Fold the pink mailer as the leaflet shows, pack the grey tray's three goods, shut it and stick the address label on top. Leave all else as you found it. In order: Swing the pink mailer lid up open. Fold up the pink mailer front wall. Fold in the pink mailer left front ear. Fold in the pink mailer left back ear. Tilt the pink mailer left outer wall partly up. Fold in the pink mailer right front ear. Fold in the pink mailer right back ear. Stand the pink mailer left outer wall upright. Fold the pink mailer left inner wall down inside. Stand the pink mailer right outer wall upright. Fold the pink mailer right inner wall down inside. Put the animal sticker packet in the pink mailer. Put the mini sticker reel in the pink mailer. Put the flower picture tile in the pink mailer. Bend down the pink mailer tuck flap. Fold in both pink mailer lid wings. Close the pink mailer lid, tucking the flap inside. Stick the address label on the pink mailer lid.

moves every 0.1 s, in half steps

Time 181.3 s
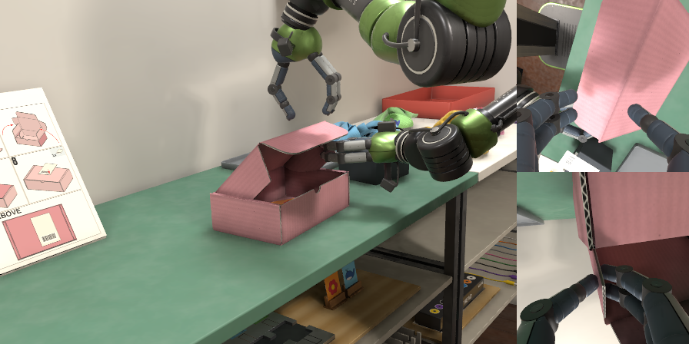C515 R530564525408508538462499407000t500488644i512504645m488506645e643511507 L520541509516598492411518542055t500536645i512464646m488464646e557510430

L500518523
L507534512
L510544508
L509538504
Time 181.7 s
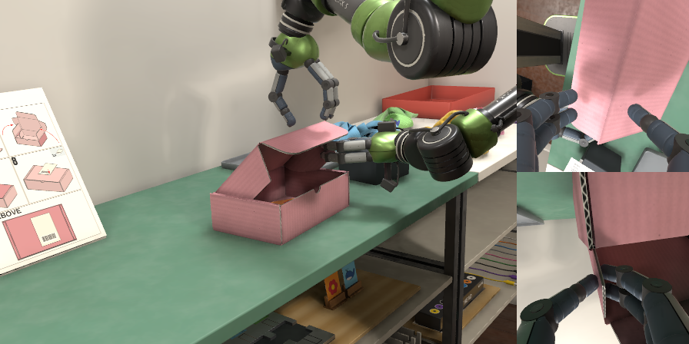C515 R530564525408508538462499407000t500488644i512504645m488506645e643511507 L520545512518598486414522547055t500537645i512464646m488464646e556509434

hold
L502508499
hold
hold
hold
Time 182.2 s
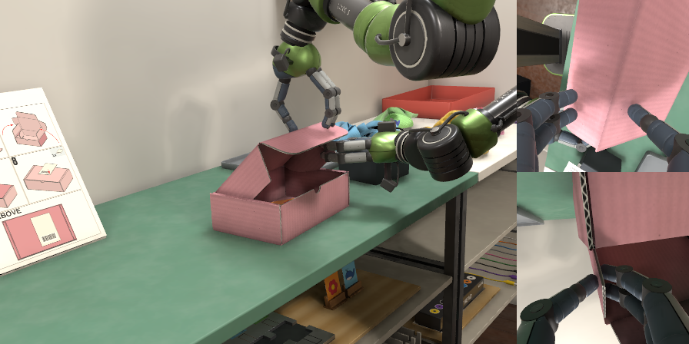C515 R530564525408508538462499407000t500488644i512504645m488506645e643511507 L521548513518598487414522547055t500537645i512464646m488464646e556509433

hold
hold
L499498496
Rm500498499
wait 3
Rt500501500i500497499m500499500
Rt500501500i500499500m500500501
Rt500498500i500502500m500502500
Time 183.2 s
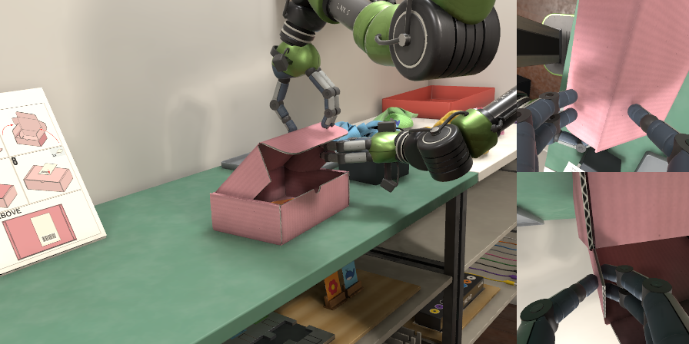C515 R530564525408508538462499407001t500487645i512505646m488506645e643511507 L520548513518598487414522547055t500537645i512464646m488464646e556509433

Rt500497500i500503500m500503500
Rt500496500i500504500m500504500
Rt500492500i500513500m500510500
Rt500490501i500516501m500514501 Lt500501501
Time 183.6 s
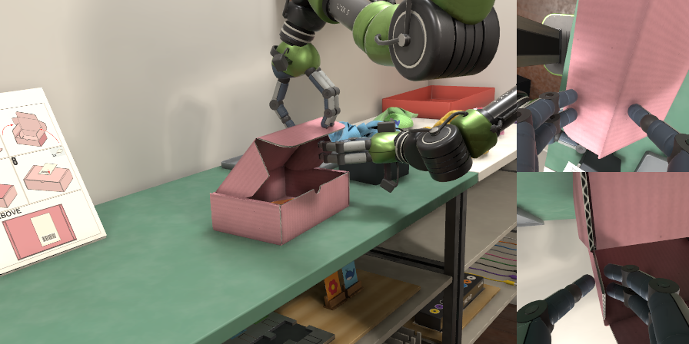C515 R530564525408508538462500407015t500481645i512513646m488512645e643511507 L520548513517598487414522547055t500537645i512464646m488464646e556509433

Rt500493501i500514501m500513502
hold
Rt500498500m500505501
Ri500502500
hold
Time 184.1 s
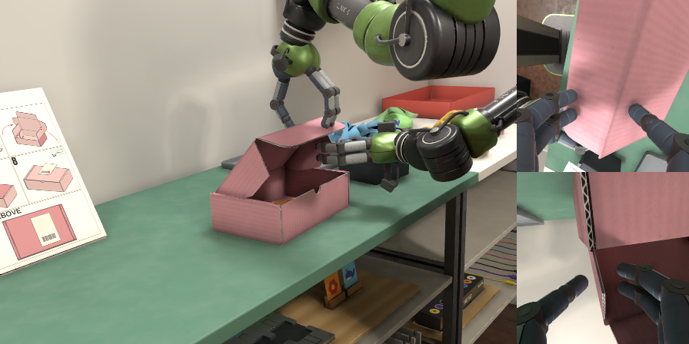C515 R530564525408508538462500407032t500475645i512524647m488524647e643511507 L520548513517598487414522547056t500538646i512464646m488464646e556509433

R511498493
R526496483499496496500
R547494475497494490500 Lt500499500
R564492475496492485500
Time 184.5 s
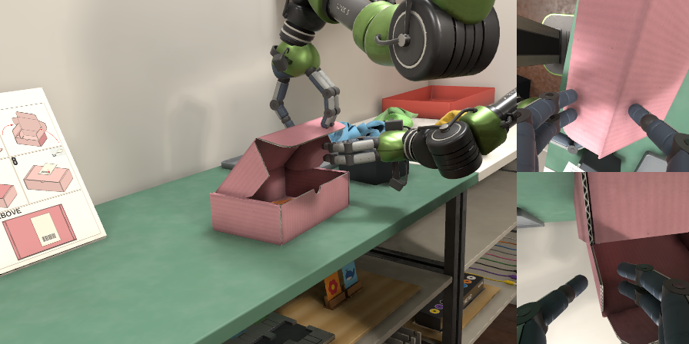C515 R534564523407511536464500407032t500475645i512524647m488524647e646511509 L520548513517598487414522547056t500537646i512464646m488464646e556509433

R569488488491494475500
R570484512486498464500
R559482536480502456500
R543482553474504455500
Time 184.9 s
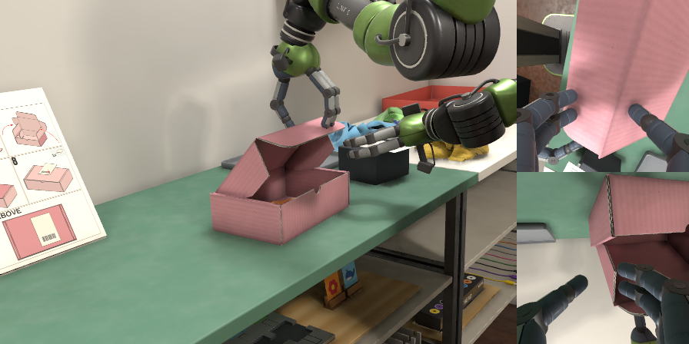C515 R545562525411532533465499406032t500475645i512524647m488524647e659506514 L520548513517598487414522547056t500537646i512464646m488464646e556509433

R517486557465508462500 Lt500499499
R490492556457510470500
R467494554450512476500
R452492554447508479500
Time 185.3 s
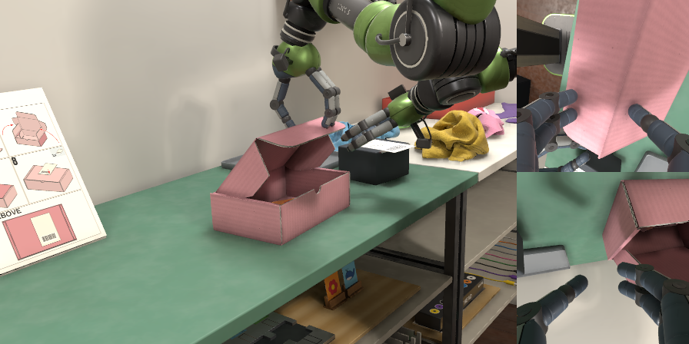C515 R544562535421554527458483411032t500475645i512524647m488524647e664504501 L520548513517598487414522547056t500537645i512464646m488464646e556509433

R444490552443506482500
R436488548444502484500
R431488543442498484500
R427486536442492484500 Lt500500501
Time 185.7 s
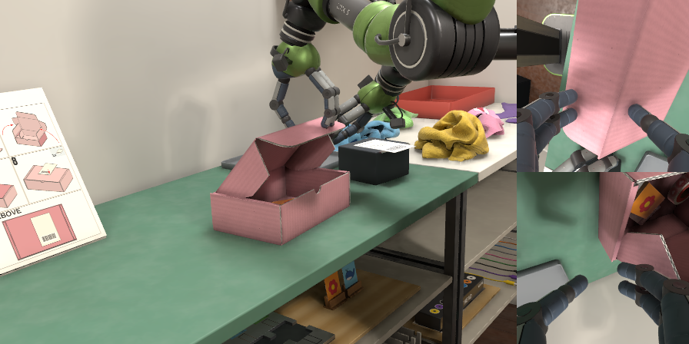C515 R533561542427567509454460421032t500475645i512524647m488524647e649510492 L520548513517598487414522547055t500537645i512464646m488464646e556509433

R422486527443486486500t500495500i500505500m500505500
R418484518443482486500
R416486510444478486500
R417490506446474485500i500502500
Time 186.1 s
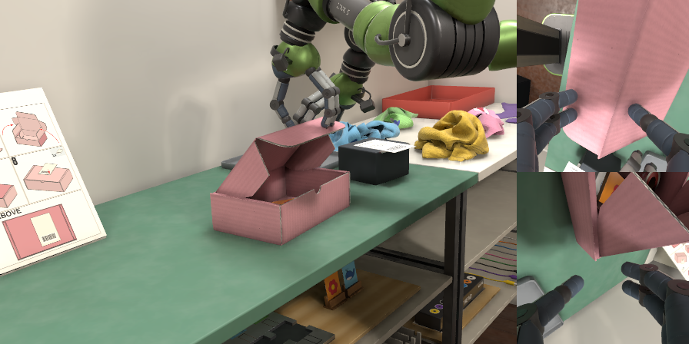C515 R520559545432571480457440432042t500470645i512529647m488529647e627514498 L520548513517598487414522547056t500537646i512464646m488464646e556509433

R416494496448470485500t500493500i500507500m500507500
R415492483450468484500t500485500i500515500m500515500
R414496473452464484500t500486500i500514500m500514500
R419508470456464483500i500510500
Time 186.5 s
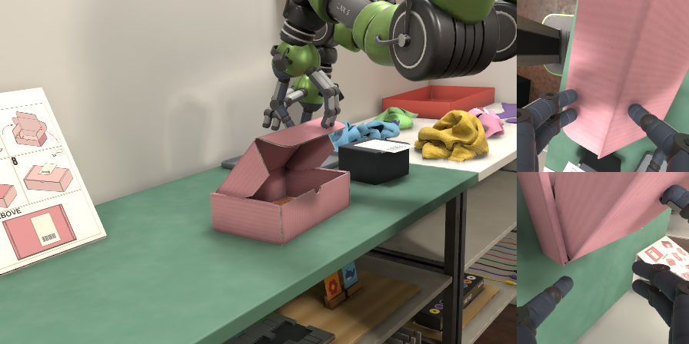C515 R507559542445566449463426444068t500457646i512542647m488542647e606512512 L520548513517598487414522547055t500537646i512464646m488464646e556509433

R437514473463468487500
R462510483477480492500
hold
hold
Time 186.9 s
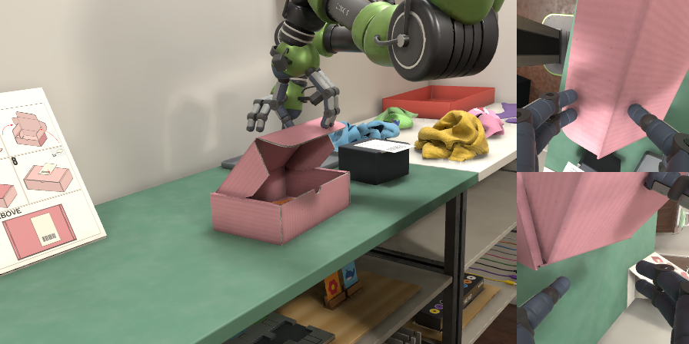C515 R500561540455561435465421450072t500455645i512544647m488544647e593507520 L520548513517598487414522547055t500537646i512464646m488464646e556509433

hold
Lt500500499
hold
R499500498
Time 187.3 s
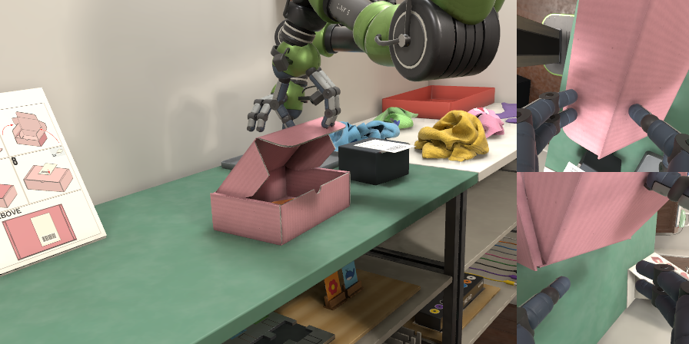C515 R500561539455561435465421450072t500455645i512544647m488544647e592507520 L520548513517598487414522547056t500537645i512464646m488464646e556509433

R499500496
hold
hold
hold
R501516487 L503506495509500510500t500500501
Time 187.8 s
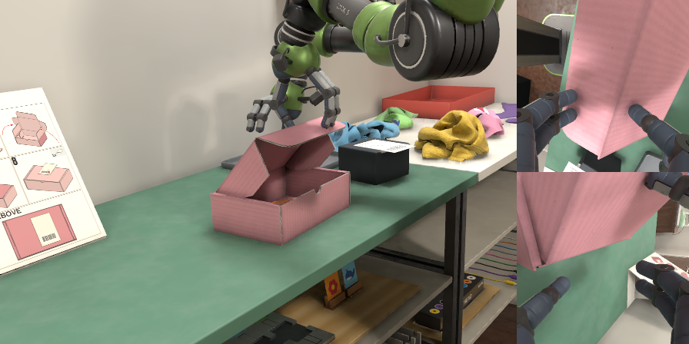C515 R500561539455561435465421450072t500455645i512544647m488544647e592507520 L520548513517598487414522547056t500537645i512464646m488464646e556509433

R501532479 L504514493516502523500
R502546470500502500500 L506524492523502531500
R504548470 L506528492526502535500
R504536476 L504534493525502533500
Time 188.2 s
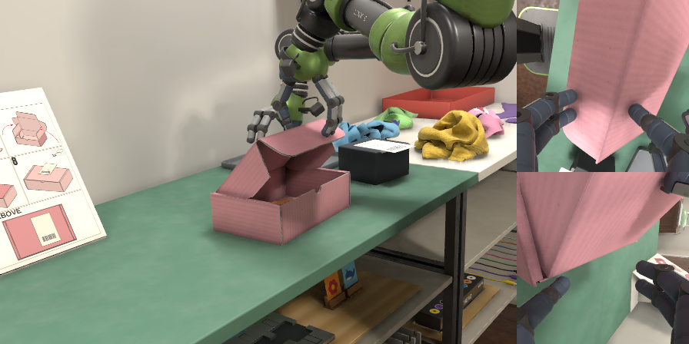C515 R500567536454561435465421450072t500455645i512544647m488544647e593508519 L521551512504600497413505549056t500537646i512464646m488463646e561512425

L503538495525502531500t500499500
L501542498521502525500
L500542500518502522500
L496540501513500517500m500502500
